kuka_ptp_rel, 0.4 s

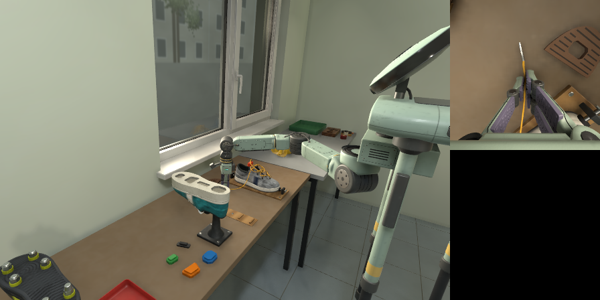R joints 43 94 -97 74 -85 84 -8, 839 -69 777, 0 -1 -100, 63 -78 1, 4. Torso joints 619. Base. Camera 159 1002 1439, 51 -79 -33, -83 -55 3

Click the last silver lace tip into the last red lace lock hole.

PTP_REL {A1 0.16, A2 0.01, A3 0.00, A4 0.19, A5 0.00, A6 -0.01, A7 0.02}
GRIP(18.8)
